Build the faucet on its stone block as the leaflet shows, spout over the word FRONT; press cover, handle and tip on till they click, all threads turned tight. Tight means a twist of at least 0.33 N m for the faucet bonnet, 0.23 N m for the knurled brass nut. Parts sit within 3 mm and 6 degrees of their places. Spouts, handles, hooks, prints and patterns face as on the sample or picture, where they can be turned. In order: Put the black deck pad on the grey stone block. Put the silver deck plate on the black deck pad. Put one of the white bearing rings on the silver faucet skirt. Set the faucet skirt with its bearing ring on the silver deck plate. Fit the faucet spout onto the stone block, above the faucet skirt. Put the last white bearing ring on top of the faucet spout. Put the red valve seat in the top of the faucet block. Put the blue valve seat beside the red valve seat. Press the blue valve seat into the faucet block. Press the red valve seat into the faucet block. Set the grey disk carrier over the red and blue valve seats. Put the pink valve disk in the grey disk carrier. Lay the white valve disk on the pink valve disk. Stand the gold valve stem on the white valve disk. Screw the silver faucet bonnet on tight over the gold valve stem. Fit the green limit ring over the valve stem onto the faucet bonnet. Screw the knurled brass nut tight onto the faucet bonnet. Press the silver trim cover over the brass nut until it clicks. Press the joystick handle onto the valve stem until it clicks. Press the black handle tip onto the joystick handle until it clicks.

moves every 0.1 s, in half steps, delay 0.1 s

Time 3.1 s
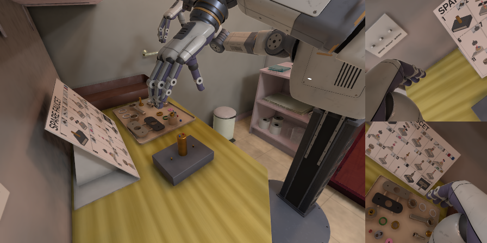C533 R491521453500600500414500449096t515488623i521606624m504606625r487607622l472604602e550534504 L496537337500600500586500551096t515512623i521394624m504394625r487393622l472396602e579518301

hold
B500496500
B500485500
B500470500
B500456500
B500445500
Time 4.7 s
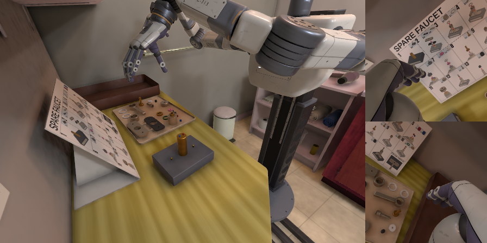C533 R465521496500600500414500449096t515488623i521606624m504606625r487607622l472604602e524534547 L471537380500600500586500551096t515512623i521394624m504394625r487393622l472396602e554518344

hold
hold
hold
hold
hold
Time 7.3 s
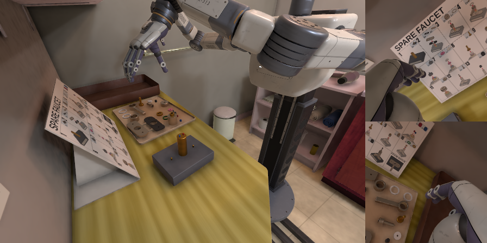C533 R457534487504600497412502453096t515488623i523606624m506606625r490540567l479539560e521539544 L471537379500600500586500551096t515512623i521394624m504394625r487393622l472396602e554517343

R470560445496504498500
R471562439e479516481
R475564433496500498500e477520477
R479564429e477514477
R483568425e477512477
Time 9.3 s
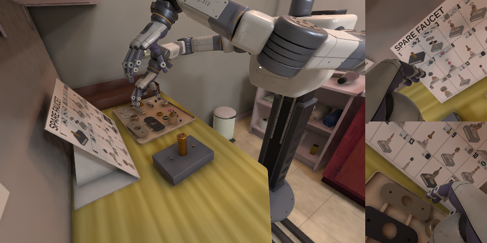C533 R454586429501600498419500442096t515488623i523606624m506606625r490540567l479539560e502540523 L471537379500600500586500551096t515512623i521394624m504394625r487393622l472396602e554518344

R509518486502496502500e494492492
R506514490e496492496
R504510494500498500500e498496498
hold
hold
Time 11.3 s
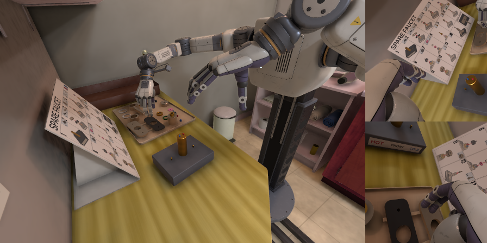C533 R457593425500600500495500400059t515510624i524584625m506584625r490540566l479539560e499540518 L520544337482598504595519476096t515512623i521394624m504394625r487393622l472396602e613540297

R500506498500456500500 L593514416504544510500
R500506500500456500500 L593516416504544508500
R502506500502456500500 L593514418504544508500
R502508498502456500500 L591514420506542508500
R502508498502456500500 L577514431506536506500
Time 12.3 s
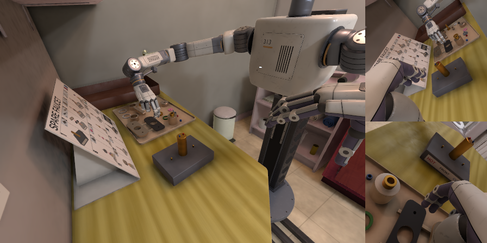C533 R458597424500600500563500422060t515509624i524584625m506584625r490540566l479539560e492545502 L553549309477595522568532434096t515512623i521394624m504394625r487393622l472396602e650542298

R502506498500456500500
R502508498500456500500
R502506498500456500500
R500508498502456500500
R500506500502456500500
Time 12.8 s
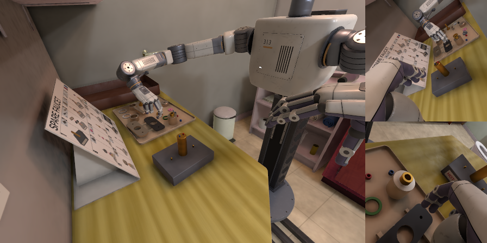C533 R458598424500600500587500450060t515509624i524584625m506584625r490540566l479539560e490545492 L553549309477595522568531434096t515512623i521394624m504394625r487393622l472396602e651542298

R500506500502456500500
R500506500500456500500
R500506498500456500500
R502508498500456500500e496492460
R502508498502456500500
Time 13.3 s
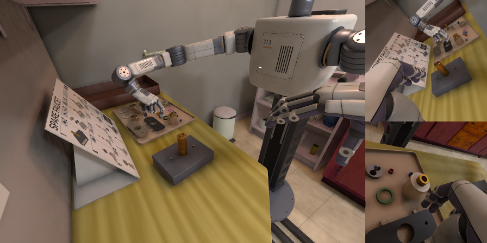C533 R458600424500600500599500485060t515509624i524584625m506584625r490540566l479539560e489545482 L553549309478595522568531434096t515512623i521394624m504394625r487393622l472396602e650542298

R500508500502456500500
R500506500500456500500
R500506500500456500500
R500506500500456500500e499482474
R500506500500456500500
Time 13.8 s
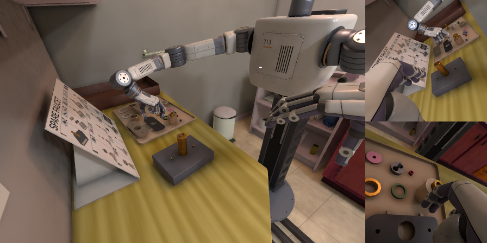C533 R458602424500600500597500525060t515509624i524584625m506584625r490540566l479539560e488543472 L553549309478595522568531434096t515512623i521394624m504394625r487393622l472396602e650542298

R500506500500458500500
R502508500502458500500e501482482
R500508500502458502500e499478482
R500510500500464502500e497484486
R500514498500474500500
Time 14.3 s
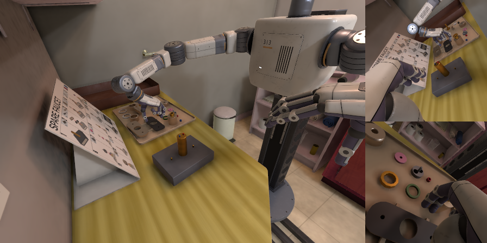C533 R458603424499600500584501554060t515509624i524584625m506584625r490540566l479539560e488540468 L553549309478595522568531434096t515512623i521394624m504394625r487393622l472396602e650542298

R500512500500486500500
R500506500500494500500
hold
hold
R500514500500500498500
R500528500
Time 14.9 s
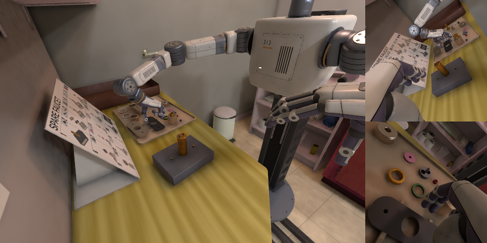C533 R458605424499600500579501561060t515509624i524584625m506584625r490540566l479539560e488540467 L553549309477595522568531434096t515512623i521394624m504394625r487393622l472396602e650542298

R500534500
R500526500
R500514500
L500500500
hold
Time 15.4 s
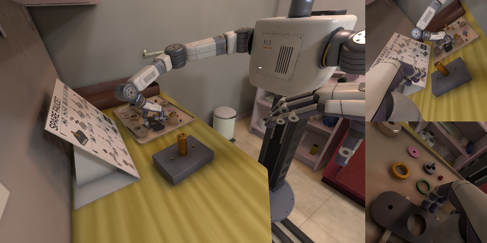C533 R458611424500600500579500561060t515509624i524584625m506584625r490540566l479539560e489543466 L553549309478595522568531434096t515512623i521394624m504394625r487393622l472396602e650542298

hold
Rt500512500i500488500m500488500
Rt500505500i500498500m500498500r500500499l500500499
Rt500503500i500497500m500497500
Rt500505499i499498499m500498499
Rt501511498i499493499m500493498r500501498l501501498
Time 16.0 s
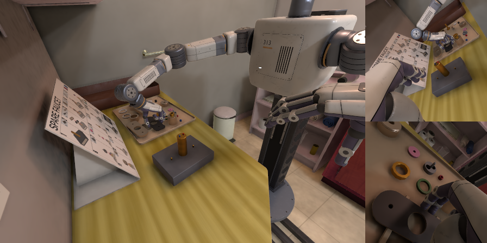C533 R458611424500600500579500562053t515513625i524581626m506581626r490540566l478539559e489543466 L553549309478595522568531434096t515512623i521394624m504394625r487393622l472396602e650542298

Rt501518498i499491499m500490498r500500497l501501497
Rt501517498r500500497
Rt501518497i500490499r500500497l500500498
Rm500491498r500500497l500500498
Rr500500497l500500498
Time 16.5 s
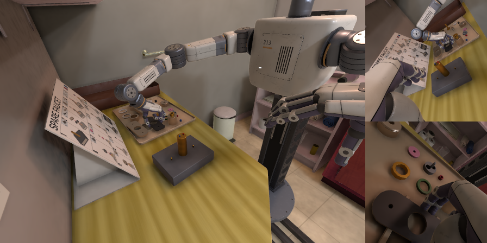C533 R458611424500600500579500562049t515514624i524579625m506579625r491540562l479540556e489543466 L553549309477595522568531434096t515512623i521394624m504394625r487393622l472396602e650542298

hold
R500496500i499491499r500501497l500501498
R500476500
R500450500
R500418500r499501499l500501498e492450510
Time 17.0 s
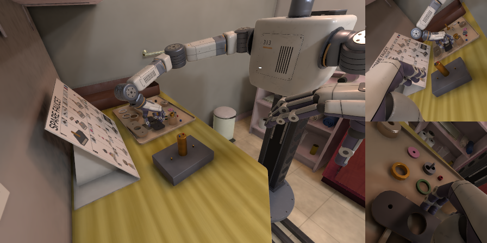C533 R458609424500600500579500562049t515515624i524578625m507579625r491541558l479541553e488542466 L553549309478595522568531434096t515512623i521394624m504394625r487393622l472396602e650542298

R500396500e495430512
R498394500500504500500e496416506 Le500500500
R500408500500510500500r500501499e500422502
R500432500500522500500e502444506
R500450500500534498500e502466508
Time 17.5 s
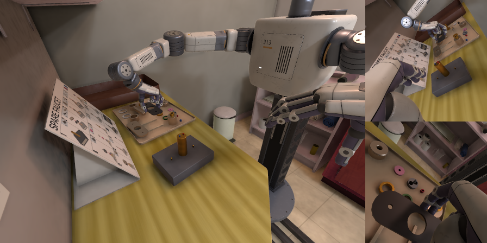C533 R458588424499600500580501559049t515515624i524578625m507579625r490542557l478542551e488527468 L553549309477595522568531434096t515512623i521394624m504394625r487393622l472396602e650542298

R498460500500542498500e500486512
R498460500500544500500e501486518
R500462500500544500500
R500460500500544500500
R500460500500544500500
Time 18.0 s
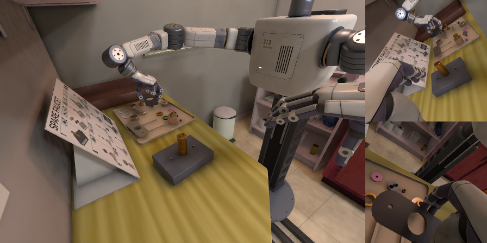C533 R458577424500600500595500531049t515515624i524578625m507579625r490542556l478542551e488521472 L553549309478595522568531434096t515512623i521394624m504394625r487393622l472396602e650542298

R500460500500544500500
R500462500500544500500
R500462500500542500500
R500460500500544500500e503480532
R500460500500544500500e505478534
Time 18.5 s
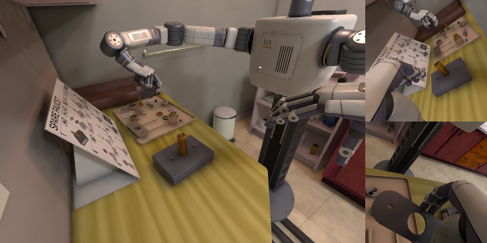C533 R458567423500600500600500492049t515515624i524578625m507579625r490542556l478542551e488518480 L553549309477595522568531434096t515512623i521394624m504394625r487393622l472396602e650542298

R500460500500544500500e505480536
R500460500500544500500e505482536
R500460500500544500500
R500462502498542500500
R500462500498542500500
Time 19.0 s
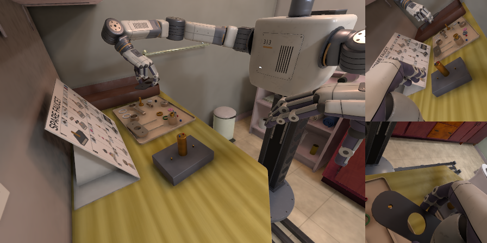C533 R458558424500600501592500460049t515515624i524578625m507579625r490542556l478542551e489514486 L553549309477595522568531434096t515512623i521394624m504394625r487393622l472396602e650542298

R500460500500544500500
R500460498500544500500
R502460498500544500500e514478537
R504464494500544500500e516478537
R508464490500544500500e515480535
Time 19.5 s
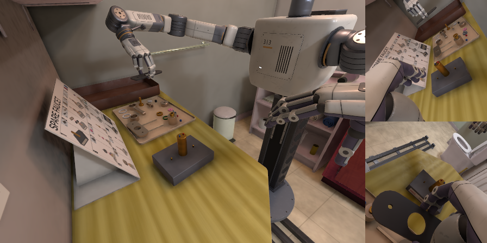C533 R458549423500600501572500430049t515515624i524578625m507579625r490542556l478542551e492511496 L553549309477595522568531434096t515512623i521394624m504394625r487393622l472396602e650542298

R511468484498542500500e513484531
R515476477498542500500e513484529
R517488471500544500500
R519496467500544500500
R519506467500544500500
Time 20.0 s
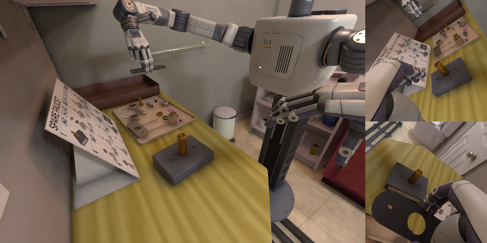C533 R461542418500600501539500408049t515515624i524578625m507579625r490542556l478542551e496506504 L553549309477595522568531434096t515512623i521394624m504394625r487393622l472396602e650542298

R519512469500544500500
R519516471500544500500
R519516471498544500500e513482513
R519518471498544500500
R519518471500544500500
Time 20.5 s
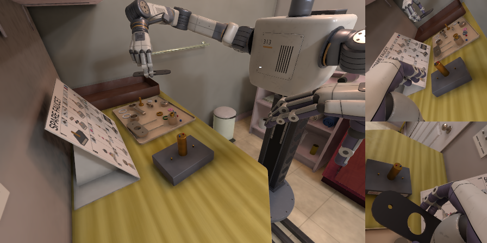C533 R466545411501600500504500400049t515515624i524578625m507579625r490542556l478542551e498503508 L553549309478595522568531434096t515512623i521394624m504394625r487393622l472396602e650542298

R519518469500544500500
R519518469500542500500
R519518471500542500500
R519518471500544500500
R519518471500544500500
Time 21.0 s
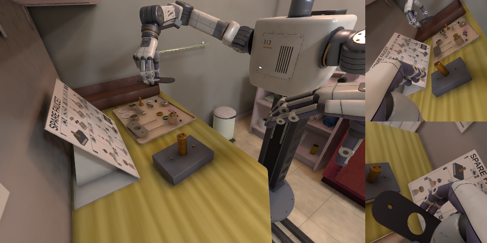C533 R470549405501600500472500404049t515515624i524578625m507579625r490542556l478542551e500498506 L553549309478595522568531434096t515512623i521394624m504394625r487393622l472396602e650542298

R519520471500544500500e503472468
R517520471500544500500e497482464
R517520469500544500500e496480458
R517518469498544500500
R519518471500544502500
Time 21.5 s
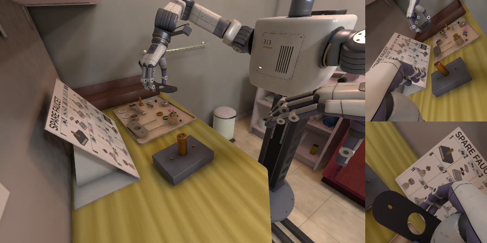C533 R474554398501600500440501420049t515515624i524578625m507579625r490542556l478542551e500492498 L553549309478595522568531434096t515512623i521394624m504394625r487393622l472396602e650542298

R521518471500546500500e496488444
R519518469500546500500e492496440
R517520469500546500500
R517520469500544500500
R519518471500544500500
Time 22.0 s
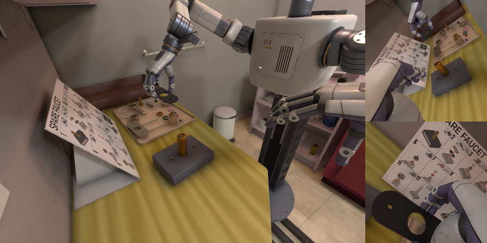C533 R478558391500600500415500447049t515515624i524578625m507579625r490542556l478542551e499488485 L553549309478595522568531434096t515512623i521394624m504394625r487393622l472396602e650542298

R519518471500544500500
R519518471500544502500
R519520469500544500500e513492419
R519520469500544500500e517494419
R519520469500544500500e517500421
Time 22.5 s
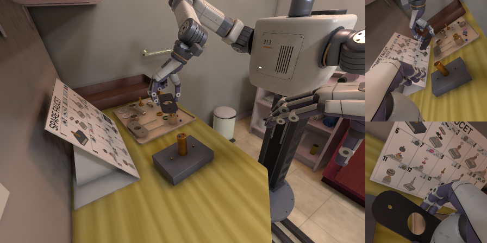C533 R483563384500600500402500481049t515515624i524578625m507579625r490542556l478542551e501486467 L553549309478595522568531434096t515512623i521394624m504394625r487393622l472396602e650542298

R519520471500542500500e515506425
R519518471500542500500e507522430
R517518471500544500500e495542436
R517520471500544500500e490558440
R517520471500544500500e500550440
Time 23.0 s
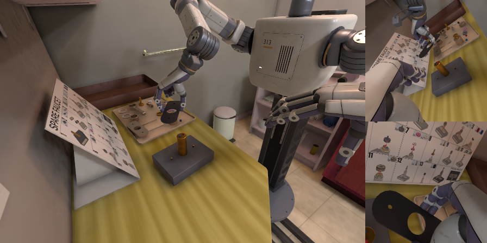C533 R487567377500600500401500517049t515515624i524578625m507579625r490542556l478542551e503489450 L553549309478595522568531434096t515512623i521394624m504394625r487393622l472396602e650542298

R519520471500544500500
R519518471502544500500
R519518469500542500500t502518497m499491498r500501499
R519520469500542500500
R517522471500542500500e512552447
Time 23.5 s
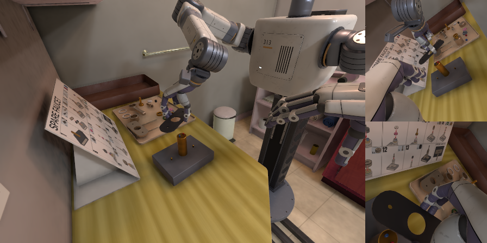C533 R491572370500600500414500551049t515515624i524578625m506579625r490543556l478542551e505499435 L553549309478595522568531434096t515512623i521394624m504394625r487393622l472396602e650542298

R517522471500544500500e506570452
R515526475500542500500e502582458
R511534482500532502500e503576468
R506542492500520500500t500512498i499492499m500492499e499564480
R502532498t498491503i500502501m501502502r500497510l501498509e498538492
